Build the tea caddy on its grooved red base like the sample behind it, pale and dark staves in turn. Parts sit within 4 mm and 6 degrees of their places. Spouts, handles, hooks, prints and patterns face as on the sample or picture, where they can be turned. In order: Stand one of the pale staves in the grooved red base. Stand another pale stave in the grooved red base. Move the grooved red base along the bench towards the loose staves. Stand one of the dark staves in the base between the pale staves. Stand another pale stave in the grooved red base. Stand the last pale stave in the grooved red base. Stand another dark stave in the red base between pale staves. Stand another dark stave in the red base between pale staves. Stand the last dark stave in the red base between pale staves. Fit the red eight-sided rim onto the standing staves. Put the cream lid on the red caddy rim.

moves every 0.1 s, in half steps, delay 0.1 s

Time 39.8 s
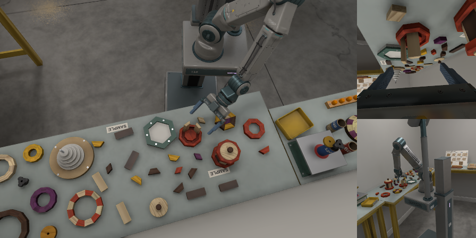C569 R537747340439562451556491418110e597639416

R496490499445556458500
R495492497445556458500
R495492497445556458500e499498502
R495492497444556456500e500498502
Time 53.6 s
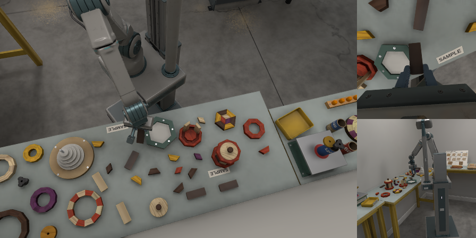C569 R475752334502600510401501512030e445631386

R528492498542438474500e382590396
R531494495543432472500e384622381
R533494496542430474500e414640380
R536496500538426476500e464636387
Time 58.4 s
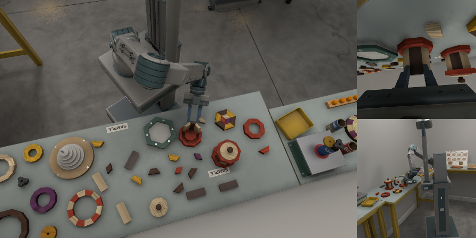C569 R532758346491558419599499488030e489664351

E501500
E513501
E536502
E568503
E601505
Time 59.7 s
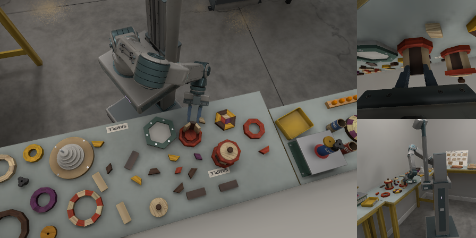C569 R532758346490558419599499488030e489664351

hold
hold
hold
hold
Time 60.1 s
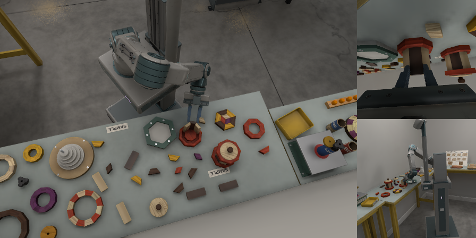C569 R532758346490558419599499488030e489664351

hold
hold
R500500500502500501515
hold
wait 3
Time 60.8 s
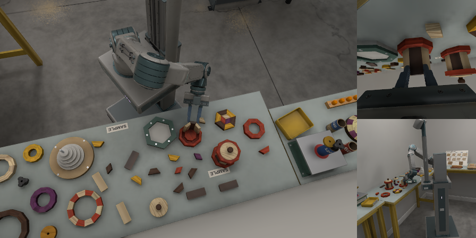C569 R532758346490559420599500488030e488663351

hold
hold
R500490506
R503478511
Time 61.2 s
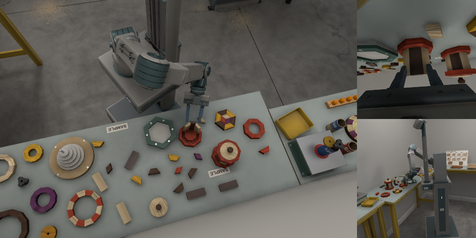C569 R532758346490559420599500488045e488664351

R507454498499498504500
R509430473497494510500
R501422434493484525500e448450525
R490432400488474544500e446462516
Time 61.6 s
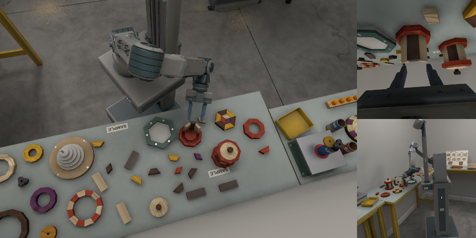C569 R533747343490558419600505491045e484657355

R476452382483466562500e456474511
R465468385483462570500e464480509
R456480395482458574500e469486506
R451488400484458574500e470488504
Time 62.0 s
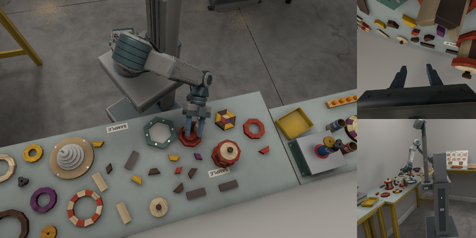C569 R528738320489544411587547512045e475650358

R445498404486458575500e468490502
R442502410488458575500e466492501
R438508417490458576500e465494501
R437512421490458576500
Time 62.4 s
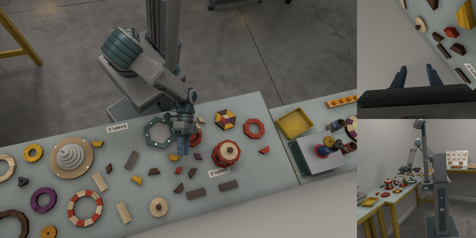C569 R516738300497531405544586526045e468648359

R435514426492456576500
R434516430492456575500
R430518436493456573500
R431520440493456573500
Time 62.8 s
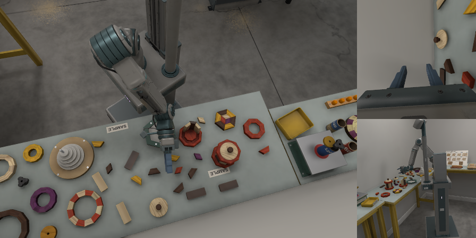C569 R503741284512527405484595526045e460647359

R432520446495454573500e456500501
R431522450495454573500
R428524452495452573500
R429526456493452571500
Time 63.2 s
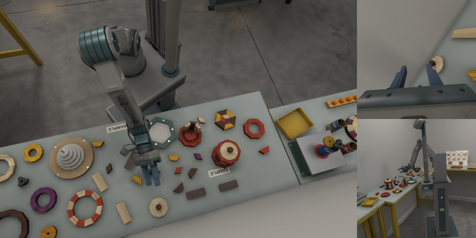C569 R488745273527534410432573508045e452646359

R428528460493452571500
R427530464493450571500
R419536463494452567500
R408542465495454563500
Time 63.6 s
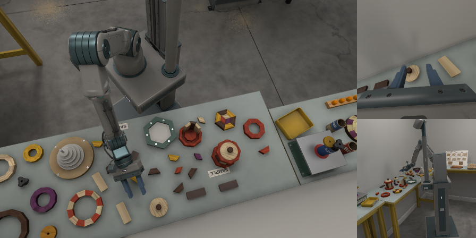C569 R473751264537547420408530475045e445648358

R411548470495464548500e448536478
R425552478496476530500
R452546485498488516500
R478534488
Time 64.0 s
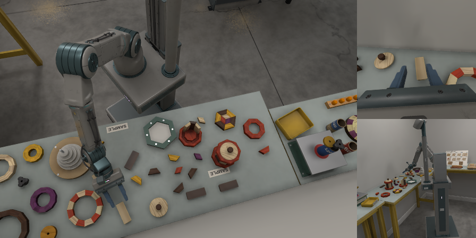C569 R455762259539556427411501454045e435656353

R498520493
hold
hold
hold
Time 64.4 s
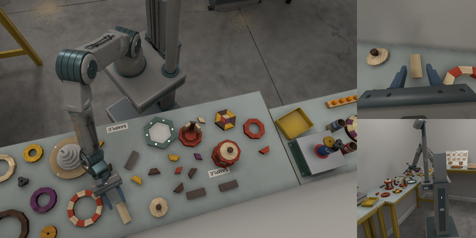C569 R454766257538557427411500453045e434660350

hold
R501504498
R503510495500498500500
R506520491502498501500
R509526490502496501500
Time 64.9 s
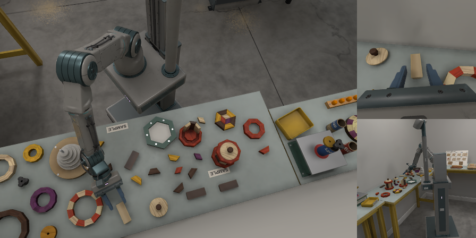C569 R455767257539557427412500453045e434660349

R508532492
R505534495
R502526499
R500516500
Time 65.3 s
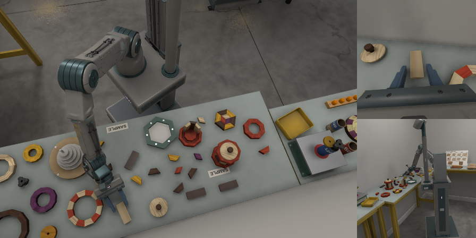C569 R456774255540557428413500451045e434666345

hold
R500502500
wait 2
R500500500500500500472
hold
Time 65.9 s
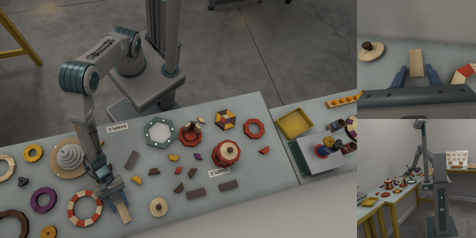C569 R456775255540557428413500452045e434667345

hold
R499500502
R501494502
R501480502
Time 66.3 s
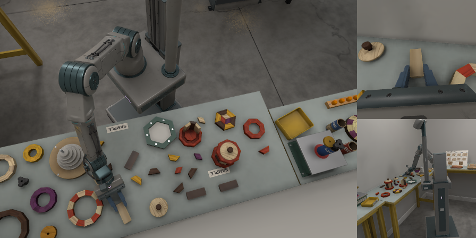C569 R456775255540557428413500452030e434667345

R514460510
R531442523
R555436542505500505500
R574442562511502511500
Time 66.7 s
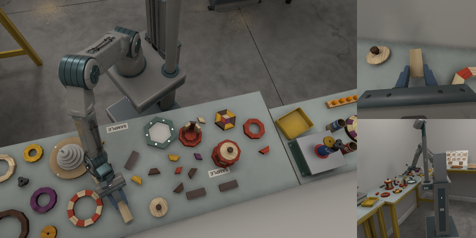C569 R459768257540557428412500452030e436661349

R590452574522504518500e584420564
R593460579535506524500
R585470575540506527500
R566478561536506526500
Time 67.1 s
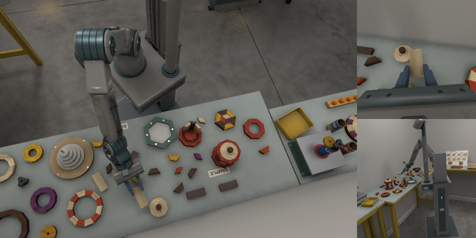C569 R477757271531572437412497453030e450645361

R556480553532504521500
R560482554534504522500
R577480568545504525500
R594482581556504530500
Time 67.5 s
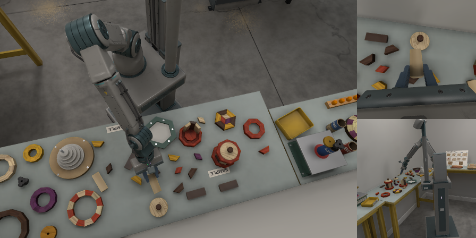C569 R490753284515589457411493455030e445643365

R601484587564500532500
R605488588568496533500
R605490588570490533500
R603496586568486533500
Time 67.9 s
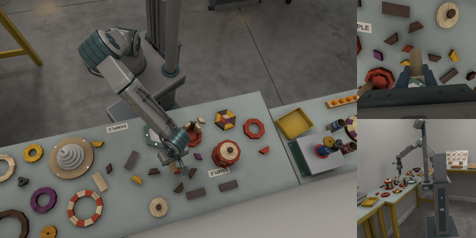C569 R510749301493600498412493452030e455651354

R597504584563484529500
R587510577551486524500
R569518566533490517500
R548522552516494509500
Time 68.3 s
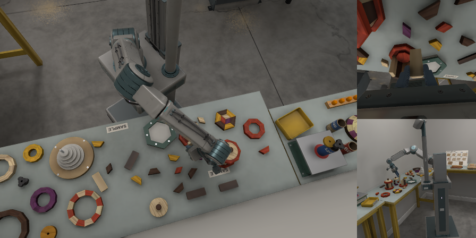C569 R530749318471588538419499441030e477670343

R524522535507496504500
R507518519
R500512508
hold
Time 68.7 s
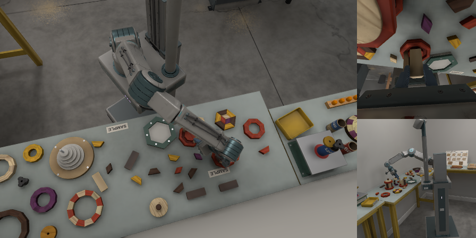C569 R537753326466583544421500438030e485675342

hold
hold
R498502501
R497506503
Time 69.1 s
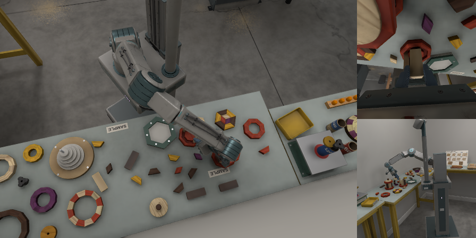C569 R537754327466583544421500439030e484675342

R497514505
R499520504498500499500
R499522502
R500522500
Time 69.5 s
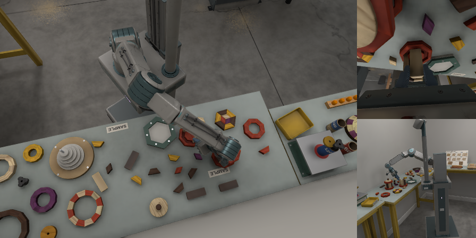C569 R536757327466583543421500439030e484676342

R500524500
R500524500
R498520499
R498524501
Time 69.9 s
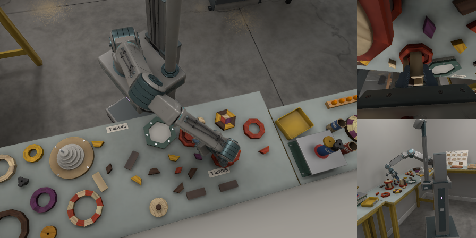C569 R536760327466583544421500439030e485678341

hold
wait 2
R498520501
R498512501
R498506501
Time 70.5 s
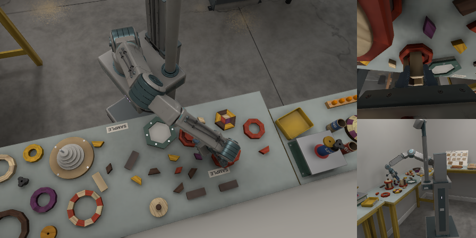C569 R536760327466583544421500438030e485678341

R498504499
hold
hold
R500500500500500500500
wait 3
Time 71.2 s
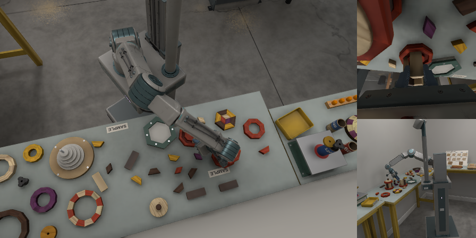C569 R536760327466583544421500439030e485678341

R500500500500500500515
hold
hold
hold
R501496496
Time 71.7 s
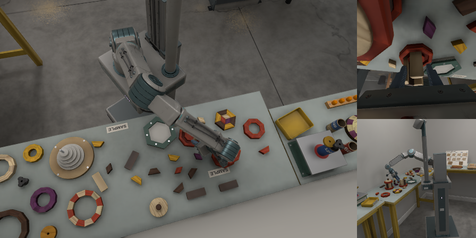C569 R536760327466583544421500439045e485678341

R504488486498500499500
R498482470496500499500
R480476445490502499500
R452478425478506498500
